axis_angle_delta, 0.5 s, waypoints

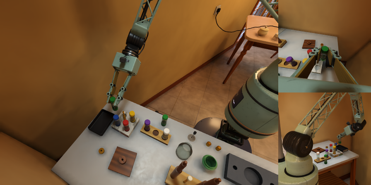R 748 443 201, -3 80 -59, 100 3 -1, 29. Camera 416 755 771, 32 -56 -76, -88 -47 -2

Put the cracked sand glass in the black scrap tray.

position: 7.0 6.0 -4.5; rotation: 0.05 -0.02 -1.00 16.1; gripper: 0.0
